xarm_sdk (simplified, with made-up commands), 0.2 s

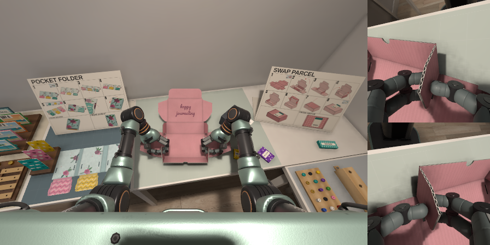R 421 -111 844, -32 48 -82, 18 88 44, 0, tips 0 -10 127, 12 7 131, -12 7 131. L 420 99 843, -32 -47 -82, -18 88 -44, 0, tips 0 10 128, 12 -7 131, -12 -7 130. Base. Head 0 56. Camera 121 0 1546, 56 0 -83, 0 -100 0
right.set_servo_cartesian([420.8, -111.3, 844.4, 151.6, -21.4, 179.6])
right.set_gripper_position(1)
right.move_thumb(0.0, -10.0, 126.7)
right.move_index(11.5, 7.3, 131.3)
right.move_middle(-11.5, 7.3, 130.7)
left.set_servo_cartesian([420.1, 98.9, 843.3, -151.9, -21.7, -179.5])
left.set_gripper_position(2)
left.move_thumb(0.0, 10.4, 127.7)
left.move_index(11.5, -7.3, 130.6)
left.move_middle(-11.5, -6.5, 129.9)
base.move(0.0, 0.0, 0.0)
head.move(0.0, 56.1)

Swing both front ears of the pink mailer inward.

right.set_servo_cartesian([434.7, -109.1, 829.1, 151.1, -24.9, 179.9])
right.set_gripper_position(0)
right.move_thumb(0.0, 3.7, 120.4)
right.move_index(11.5, -8.2, 119.8)
right.move_middle(-11.5, -6.7, 121.9)
left.set_servo_cartesian([435.1, 97.5, 828.6, -151.4, -24.9, -179.7])
left.set_gripper_position(1)
left.move_thumb(0.0, -4.1, 119.1)
left.move_index(11.5, 8.0, 120.2)
left.move_middle(-11.5, 5.8, 121.8)
base.move(0.1, 0.0, 0.0)
